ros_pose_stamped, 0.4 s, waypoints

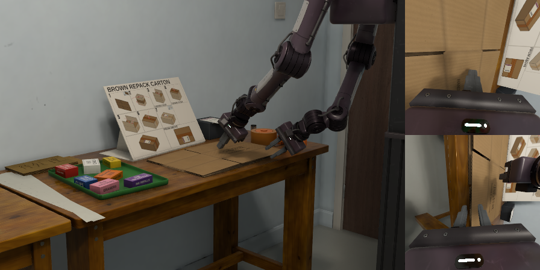R 362 6 38, 79 -3 -61, 61 -2 79, 25. L 547 56 49, 60 -12 -79, 77 -16 62, 0. Base. Camera -505 1778 520, 54 -82 -21, -84 -55 0
right_pose: {position: {x: 0.3618, y: 0.0064, z: 0.0383}, orientation: {x: 0.646, y: 0.624, z: 0.305, w: 0.317}}
right_gripper: {position: 0.0251}
left_pose: {position: {x: 0.5469, y: 0.0561, z: 0.0486}, orientation: {x: 0.734, y: 0.596, z: 0.206, w: 0.253}}
left_gripper: {position: 0.0000}
base: {forward: 0.0000, left: 0.0000, turn_left: 0.000}

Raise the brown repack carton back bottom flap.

right_pose: {position: {x: 0.3707, y: 0.0042, z: 0.0263}, orientation: {x: 0.646, y: 0.624, z: 0.305, w: 0.317}}
left_pose: {position: {x: 0.5481, y: 0.0563, z: 0.0313}, orientation: {x: 0.734, y: 0.595, z: 0.207, w: 0.253}}
base: {forward: 0.0000, left: -0.0001, turn_left: 0.000}
